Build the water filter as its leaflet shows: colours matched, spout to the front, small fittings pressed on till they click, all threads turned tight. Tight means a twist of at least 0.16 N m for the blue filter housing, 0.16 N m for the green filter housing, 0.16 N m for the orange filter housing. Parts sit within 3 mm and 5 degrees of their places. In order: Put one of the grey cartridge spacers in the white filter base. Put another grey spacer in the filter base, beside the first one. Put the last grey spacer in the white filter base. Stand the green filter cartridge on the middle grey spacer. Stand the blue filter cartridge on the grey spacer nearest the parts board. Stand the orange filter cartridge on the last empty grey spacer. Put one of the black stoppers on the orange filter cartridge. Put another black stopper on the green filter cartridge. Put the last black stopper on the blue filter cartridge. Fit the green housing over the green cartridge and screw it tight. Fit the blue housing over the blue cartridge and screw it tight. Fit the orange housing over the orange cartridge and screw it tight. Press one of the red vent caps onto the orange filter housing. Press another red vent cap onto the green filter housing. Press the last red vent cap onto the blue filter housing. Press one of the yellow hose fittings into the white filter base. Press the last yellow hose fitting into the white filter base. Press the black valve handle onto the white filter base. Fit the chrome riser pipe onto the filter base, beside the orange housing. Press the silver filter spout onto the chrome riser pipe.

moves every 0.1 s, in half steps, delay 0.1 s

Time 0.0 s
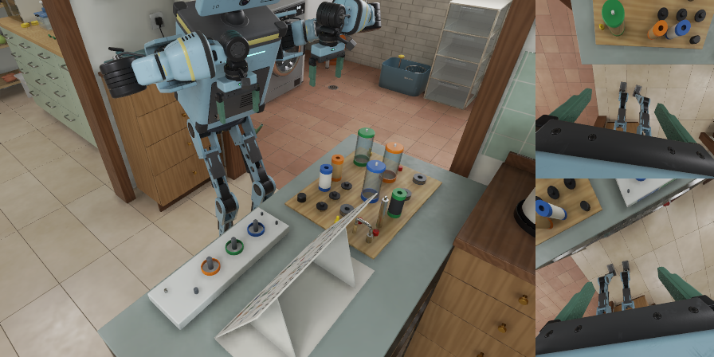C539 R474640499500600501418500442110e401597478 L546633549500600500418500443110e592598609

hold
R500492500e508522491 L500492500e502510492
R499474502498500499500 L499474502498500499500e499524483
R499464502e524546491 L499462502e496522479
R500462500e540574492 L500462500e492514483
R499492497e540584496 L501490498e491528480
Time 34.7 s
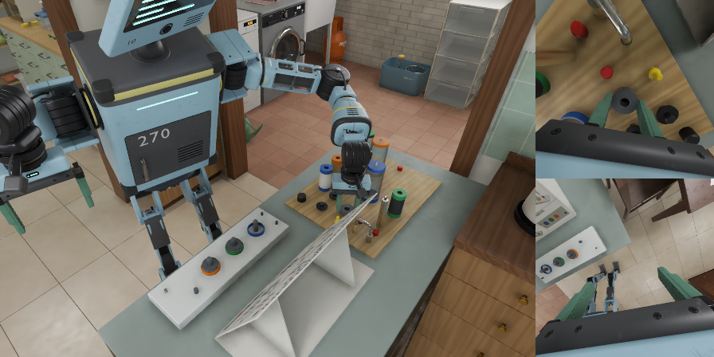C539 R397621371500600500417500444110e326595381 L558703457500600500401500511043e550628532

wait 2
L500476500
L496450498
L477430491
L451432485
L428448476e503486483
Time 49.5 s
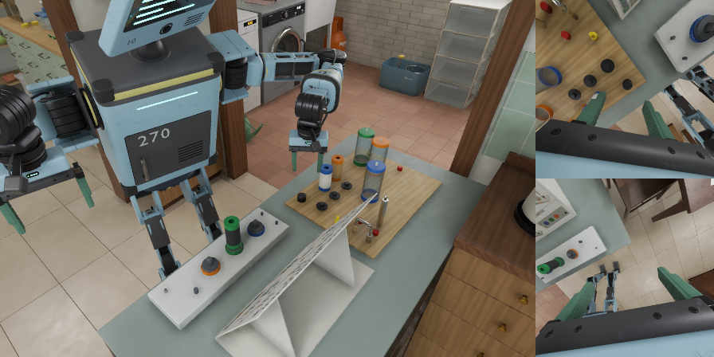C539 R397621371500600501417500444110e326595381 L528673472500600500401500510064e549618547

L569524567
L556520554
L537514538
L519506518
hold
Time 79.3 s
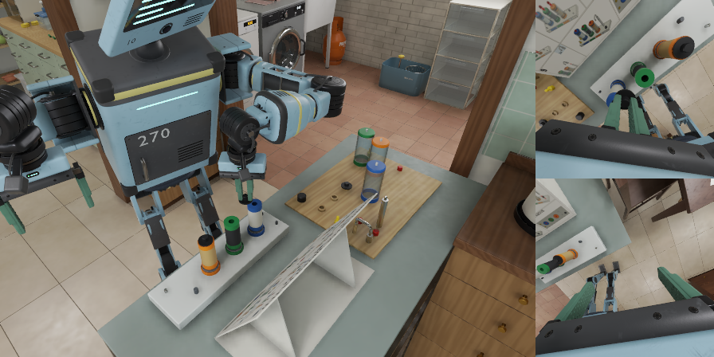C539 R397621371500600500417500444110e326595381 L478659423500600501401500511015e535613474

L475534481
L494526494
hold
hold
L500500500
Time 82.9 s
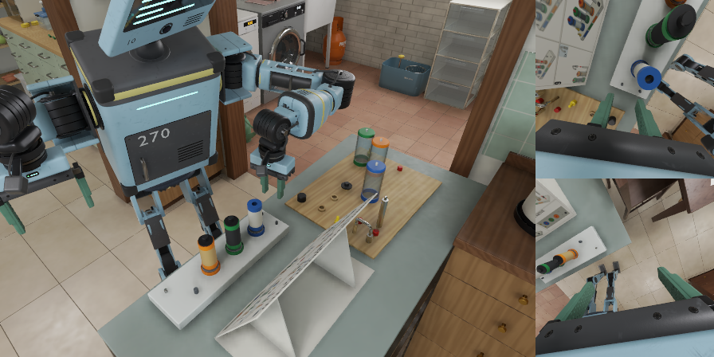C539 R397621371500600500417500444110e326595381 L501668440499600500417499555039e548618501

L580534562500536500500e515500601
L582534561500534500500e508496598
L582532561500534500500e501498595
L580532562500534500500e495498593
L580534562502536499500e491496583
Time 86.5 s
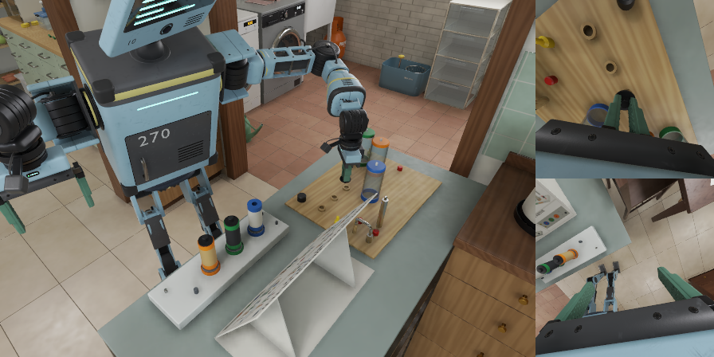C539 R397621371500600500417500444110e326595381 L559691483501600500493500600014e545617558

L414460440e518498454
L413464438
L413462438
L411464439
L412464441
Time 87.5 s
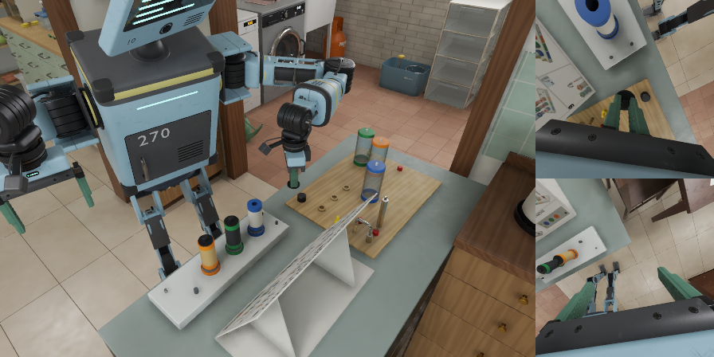C539 R397621371500600500417500444110e326595381 L512670451501600501493500600014e552617520

L413464438
L413462438
L416472443
L438494458
L462516475
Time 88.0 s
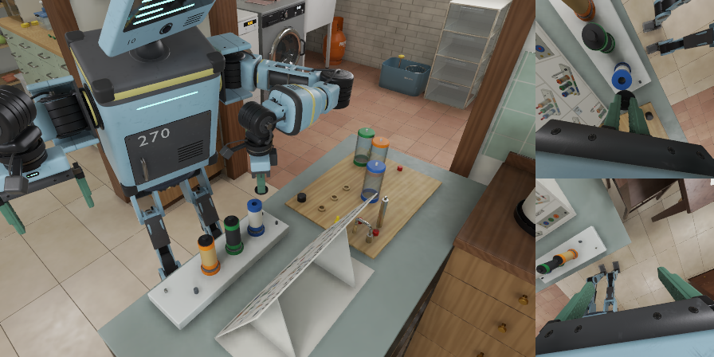C539 R397621371500600500417500444110e326595381 L489661435501600501494499600014e545614491

L483518490
hold
hold
hold
L501512502499500503500
L502524503
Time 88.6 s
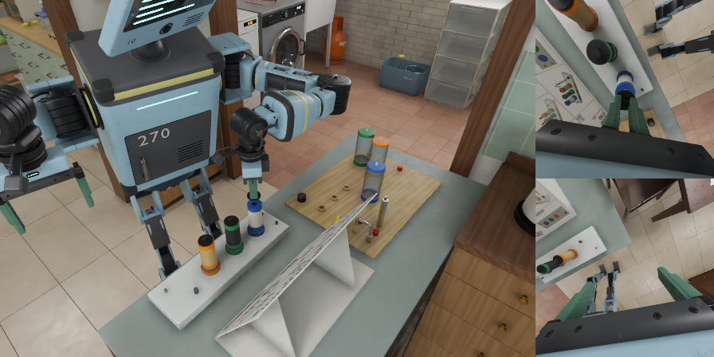C539 R397621371500600500417500444110e326595381 L485664433501600501493499600014e542616485

L502534503e503512505
L500536500
L500534500
L500534500
L500528500
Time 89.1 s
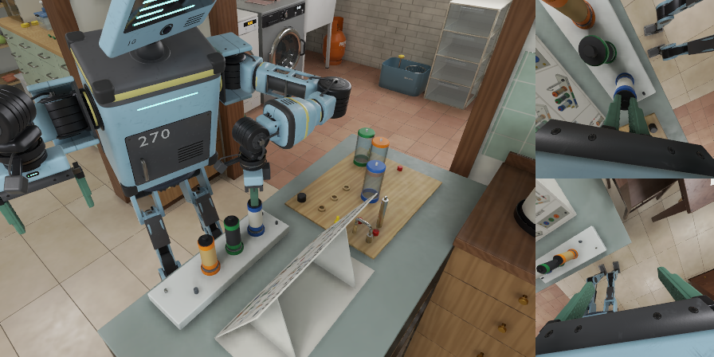C539 R397621371500600500417500444110e326595381 L486671433500600500493500600014e543619486

hold
L501526502
hold
L501524502
L501514502
L501502502
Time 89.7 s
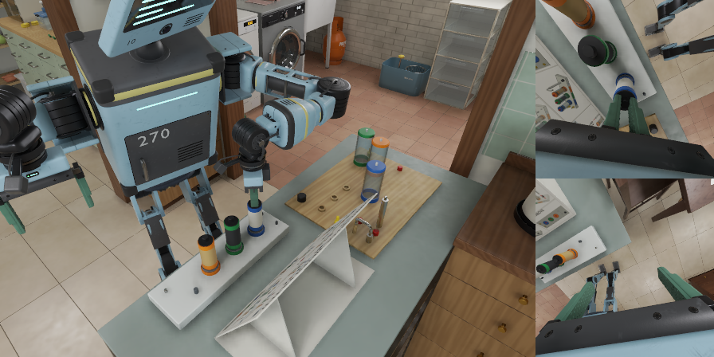C539 R397621371500600501417500444110e326595381 L486671433500600500493500600014e543619486

L500500500
L500500500500500500513
hold
hold
hold
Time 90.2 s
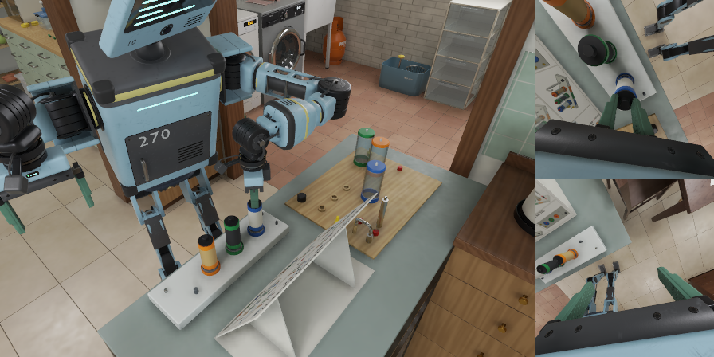C539 R397621371500600500417500444110e326595381 L486671433499600500493500600028e543619487

L500496500
L501472502500496500500
L505444504500488500500
L515420512500480500500
L526408524500476500540e511446527
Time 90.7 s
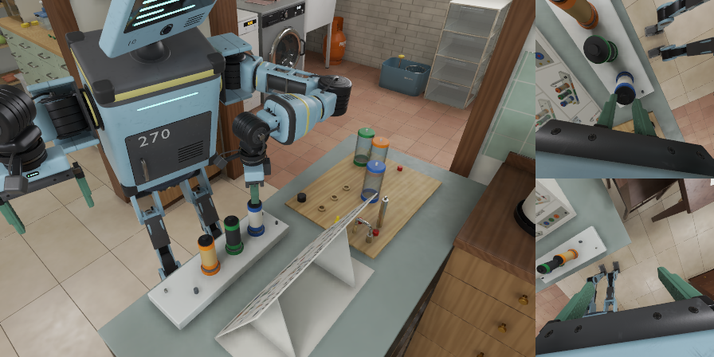C539 R397621371500600500417500444110e326595381 L486665434500600500489500599027e543616487

L540412538502470499540
L553424551503466501540
L565446560501464502536
L570462564500462500500
L572480567500462500500
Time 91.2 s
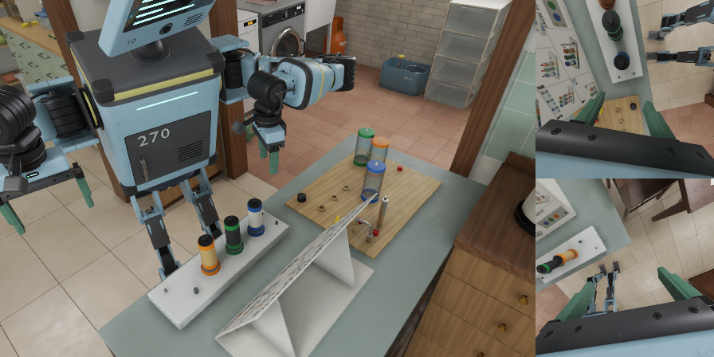C539 R397621371500600501417500444110e326595381 L498644445499600500462500593075e549606502

L572490567500462500500
L573500569502462499500
L572506567502462499500e499504607
L573512566502462499500
L573516566500462500500
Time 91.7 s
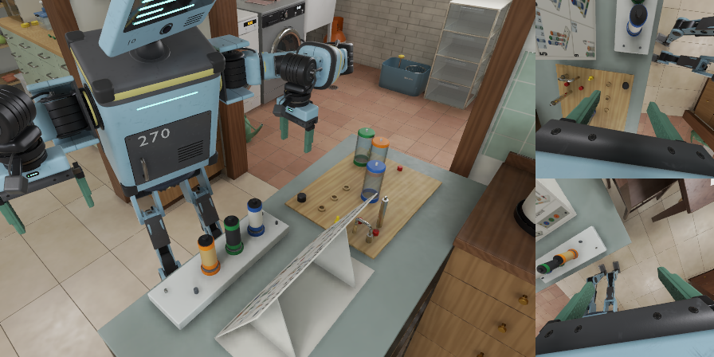C539 R397621371500600501417500444110e326595381 L517642463500600500432500573082e552607530

L572522567501462502500
L572522567500462500500
L572524567502462499500
L572526567502462499500
L571528566502462499500
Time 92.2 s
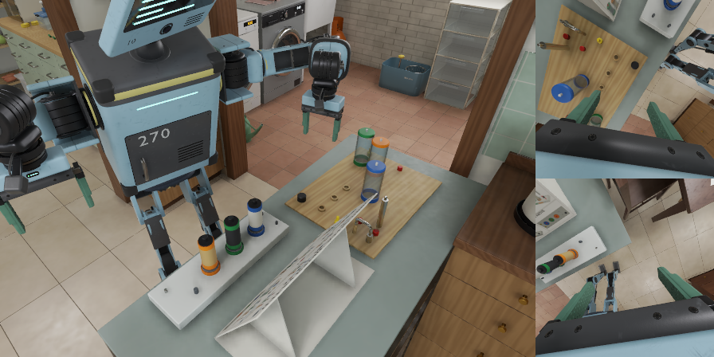C539 R397621371500600500417500444110e326595381 L537647481499600499411500545082e546610556

L571526566500462500500
L572524567500462500500
L572526567500462500500
L571526566502462499500e474506539
L571526566502462499500
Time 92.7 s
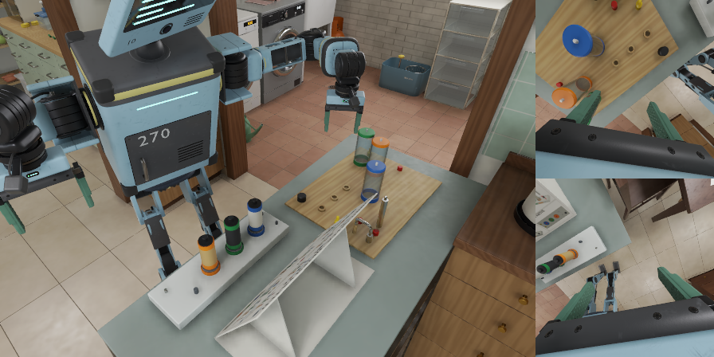C539 R397621371500600500417500444110e326595381 L557654499499600499401499511082e536610573

L572526567501462497500
L572526567499462498500
L572526567500462500500
L570524564500464500500
L555520550502472499500
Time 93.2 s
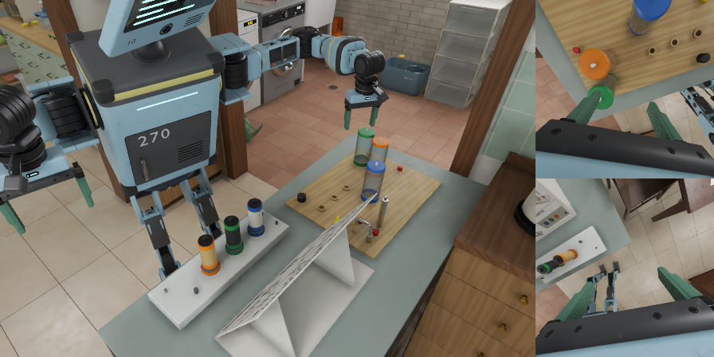C539 R397621371500600500417500444110e326595381 L576661516499600499403499475082e531610580

L538514535502480499500
L518506517502490499500
L506502506
hold
hold
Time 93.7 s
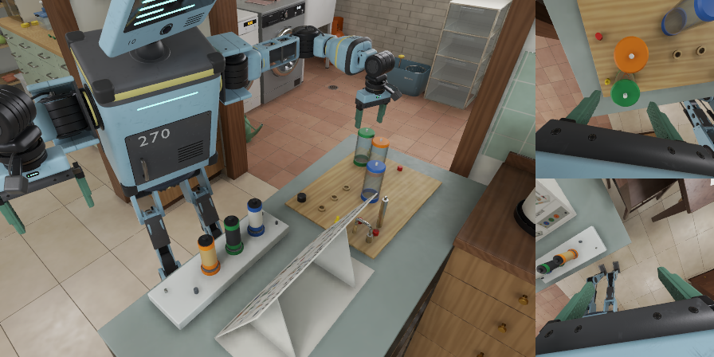C539 R397621371500600500417500444110e326595381 L585665525499600499408499460082e531610580

L497524499499498498500
L497550502e496510505
L497558502e500508500
L500550500
L500540500
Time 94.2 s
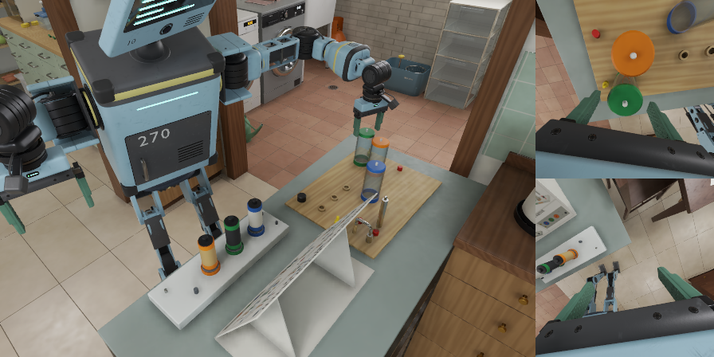C539 R397621371500600500417500444110e326595381 L584674525500600499409500459082e530611581

L502526499
L500514500
hold
hold
L500500500500500500465
hold
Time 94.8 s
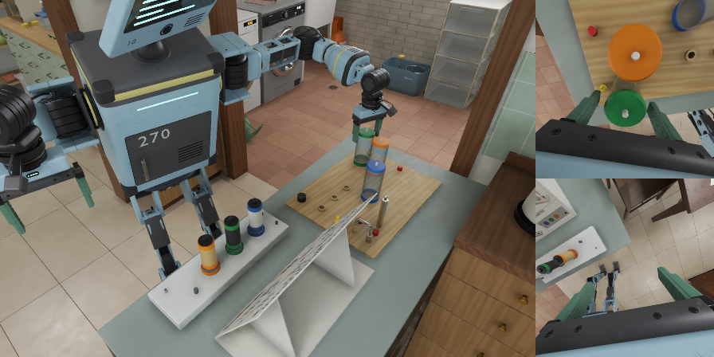C539 R397621371500600500417500444110e326595381 L584679525500600499409500459082e531611580

hold
hold
hold
hold
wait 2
L499472498
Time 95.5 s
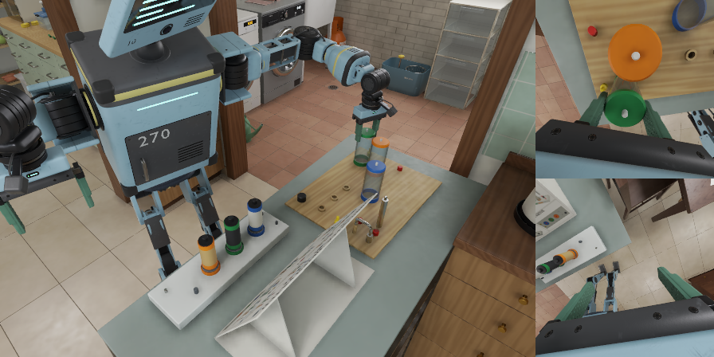C539 R397621371500600500417500444110e326595381 L584679525500600499409500459059e531611580

L499442498
L500414500
L500398500
L500392500e506502494
L499392498e511502488
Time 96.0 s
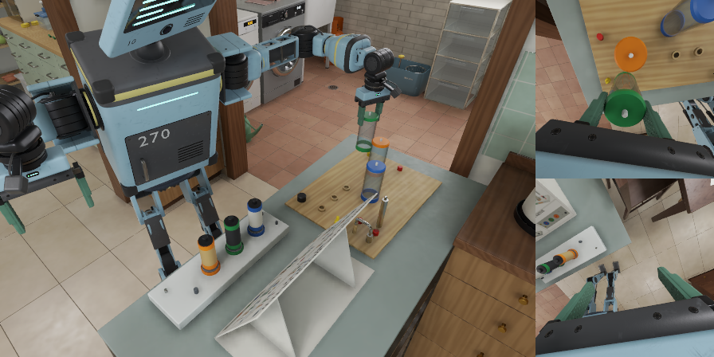C539 R397621371500600500417500444110e326595381 L584660525500600499409500459059e530610581

L497394495500496500500e517500482
L488396486500492500500e520496477
L466416467500488500500e520498477
L445438448500484500500
L431464433500482500500
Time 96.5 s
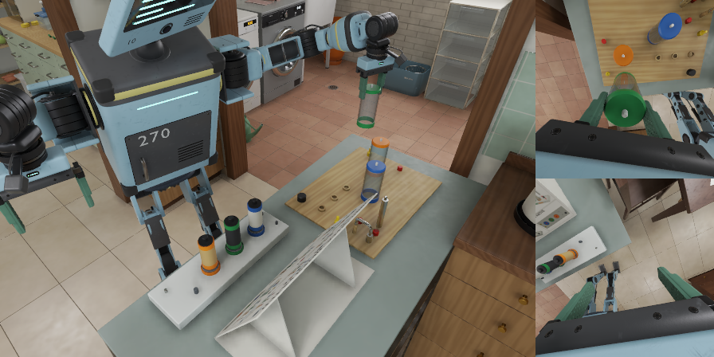C539 R397621371500600500417500444110e326595381 L579634520500600499412500453059e534610577

L424484426501480502500
L423498424501480502500
L423506424498480501500
L420508424498480501500
L420506424498480501500
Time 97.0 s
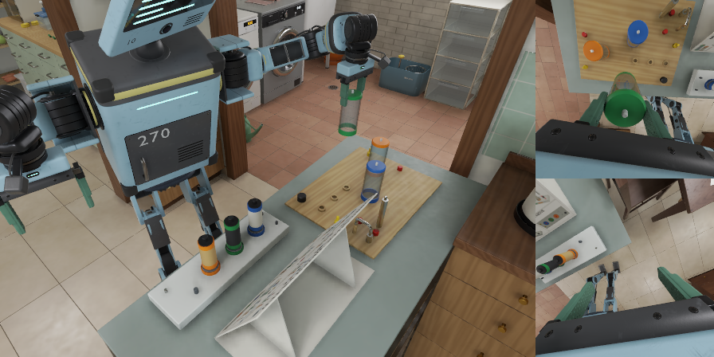C539 R397621371500600500417500444110e326595381 L559631501500600500422500438059e539609570

L420506421498480501500
L421508423498480501500
L421508423500480500500
L420506424501480502500
L420506424499478503500e526486413
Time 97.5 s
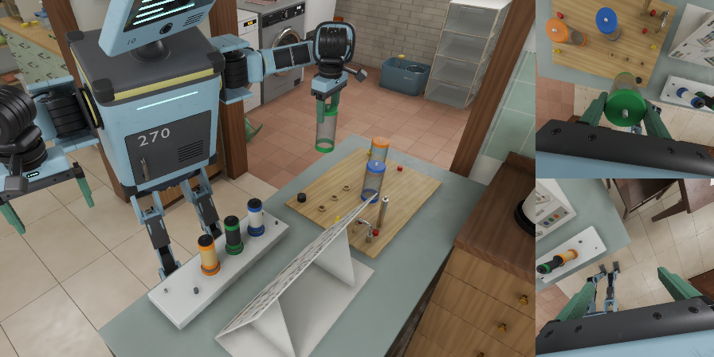C539 R397621371500600500417500444110e326595381 L538633481501600500434501425059e547608554

L423506424498478501500
L423504424498480501500
L421504425498480501500
L421506425500478500500
L423506424500478500500e493474394
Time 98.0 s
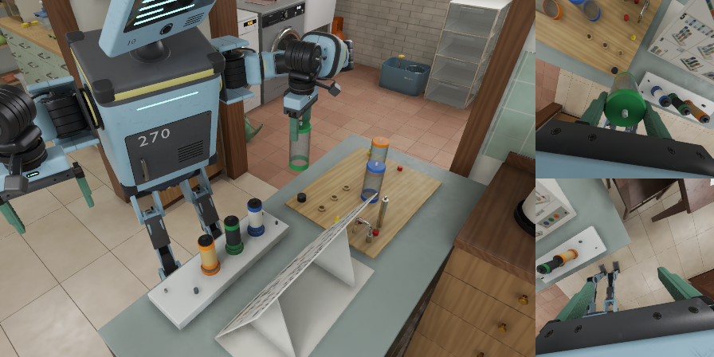C539 R397621371500600500417500444110e326595381 L516634461500600500450500413059e552605528

L421506423498480501500e484464397
L423504424498480501500e476466400
L423504424498480501500
L423506424498480501500
L421508425500480500500
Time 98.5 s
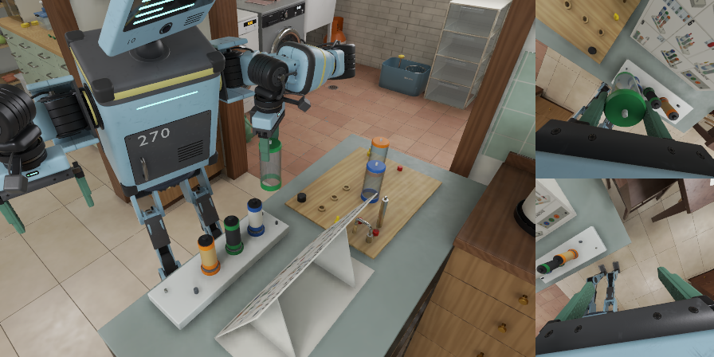C539 R397621371500600500417500444110e326595381 L495636440500600500467500405059e547598499

L421504425499478498500
L423504424499480498500
L425504428498480501500e441486419
L439504442498484501500
L459502460498490501500
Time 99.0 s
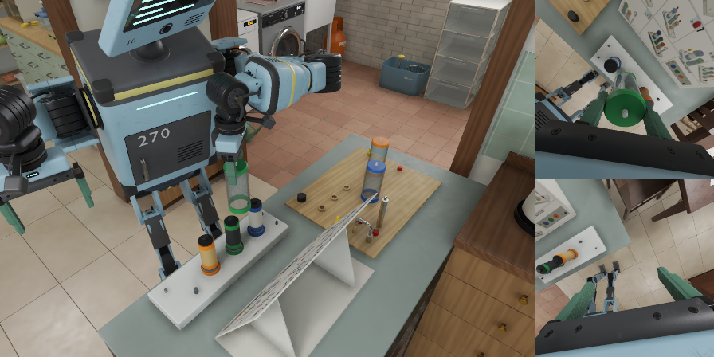C539 R397621371500600500417500444110e326595381 L474637421500600501486501401059e533595474

L482500481
L497500495498498501500
hold
hold
L499512498
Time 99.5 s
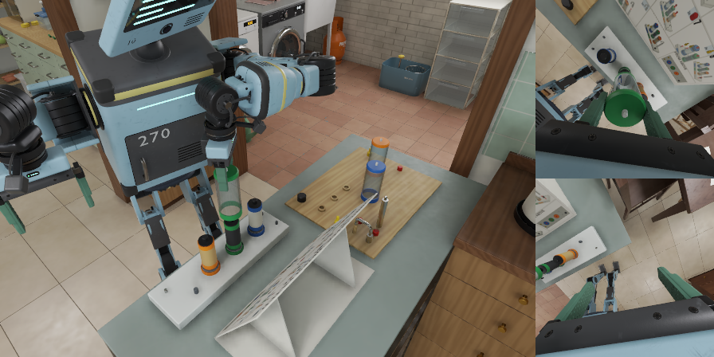C539 R397621371500600500417500444110e326595381 L471638417500600500490500401059e528594468

L499532498
L500564500503500501500
L501590502
L499600503
L500592500e503544498
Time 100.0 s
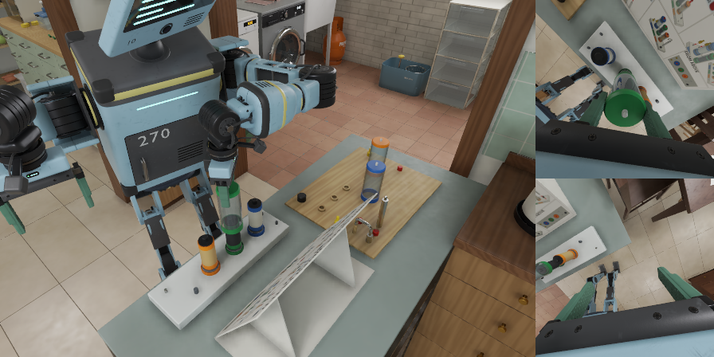C539 R397621371500600501417500444110e326595381 L471653417500600501490501401059e529602467

L500576500e502534499
L498560501e502528499
L498542501
L500526500500508500500
L500510500500546500500
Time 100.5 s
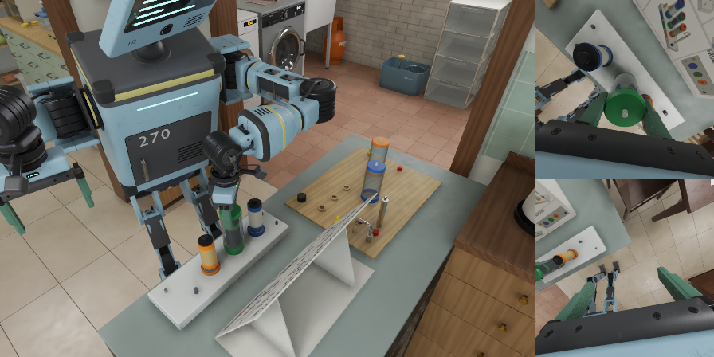C539 R397621371500600500417500444110e326595381 L470670417500600501489501401059e530611467

L500504500500584500500
L500504500500606500500
L500504500500610500500e500498500
L500504500500610500500
L500504500501610502500
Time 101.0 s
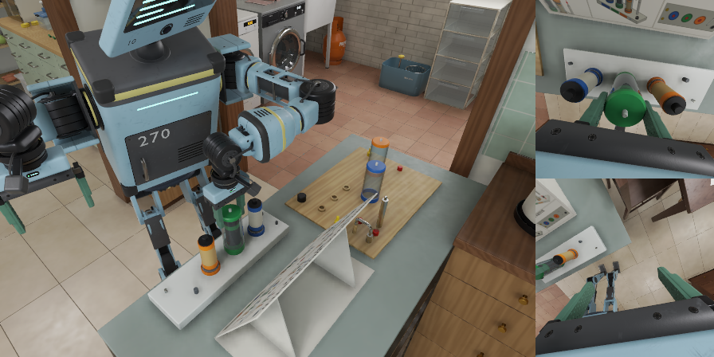C539 R397621371500600500417500444110e326595381 L470671417500600501420501439059e530612467

L500502500501612502500e501500502
L499502498501612502500
L499502498501610502500
L499502498501608502500e500500500
L499502498501610502500
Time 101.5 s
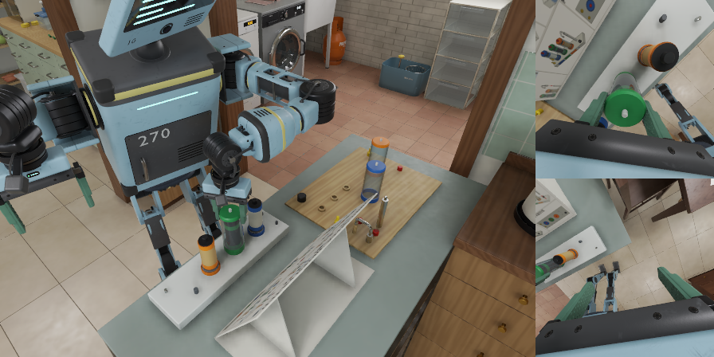C539 R397621371500600500417500444110e326595381 L471671417501600500407500536059e530612467

L499502498501610502500
L497502499501610502500
L497502499501610502500e499498498
L497502499503610501500
L497502499503610501500
